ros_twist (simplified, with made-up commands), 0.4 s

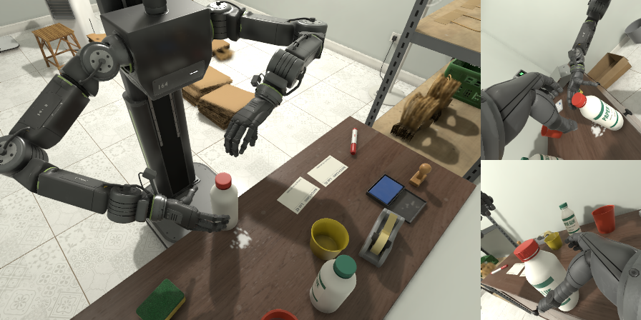R 510 -183 934, -1 92 -38, 100 1 0, 81, tips 12 -22 97, 18 101 97, 3 100 98, -11 101 96, -23 94 82. L 500 -77 1057, 16 -29 -94, 3 96 -29, 61, tips 13 -2 104, 18 -75 105, 4 -76 105, -11 -76 103, -23 -74 92. Camera 862 -411 1536, -50 46 -73, 67 74 1

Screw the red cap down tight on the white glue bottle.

right_twist: {linear: {x: 0.001, y: -0.083, z: 0.061}, angular: {x: 0.00, y: 0.00, z: 0.00}}
right_gripper: {position: 0.081}
right_thumb: {thumb_x: 0.000, thumb_y: 0.000, thumb_z: 0.000}
right_index: {index_x: 0.000, index_y: 0.000, index_z: 0.000}
right_middle: {middle_x: 0.000, middle_y: 0.000, middle_z: 0.000}
right_ring: {ring_x: 0.000, ring_y: 0.000, ring_z: 0.000}
right_little: {little_x: 0.000, little_y: 0.000, little_z: 0.000}
left_twist: {linear: {x: -0.015, y: 0.088, z: 0.034}, angular: {x: -0.31, y: -0.16, z: 0.19}}
left_gripper: {position: 0.061}
left_thumb: {thumb_x: 0.000, thumb_y: 0.000, thumb_z: 0.000}
left_index: {index_x: 0.000, index_y: 0.000, index_z: 0.000}
left_middle: {middle_x: 0.000, middle_y: 0.000, middle_z: 0.000}
left_ring: {ring_x: 0.000, ring_y: 0.000, ring_z: 0.000}
left_little: {little_x: 0.000, little_y: 0.000, little_z: 0.000}
